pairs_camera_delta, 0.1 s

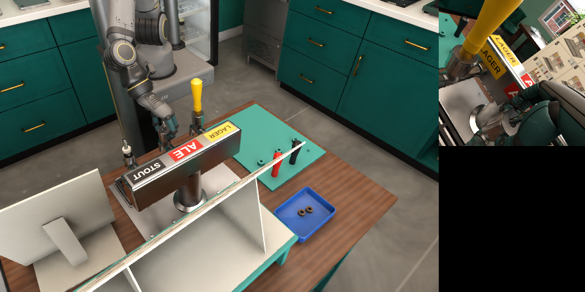R -145 -41 806, -1 71 71, 79 44 -42, 32, tips 8 15 104, 20 59 106, 5 60 106. Base. Camera 747, 2 -71 -71

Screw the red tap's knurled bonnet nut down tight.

position x=+0 y=+0 z=+0 rotation rx=+0.0 ry=-0.1 rz=+0.0 grip=+7 thumb thumb_x=+2 thumb_y=-5 thumb_z=+0 index index_x=+0 index_y=+5 index_z=+0 middle middle_x=+0 middle_y=+5 middle_z=+0 | base forward=+0 left=+0 turn_left=+0.0
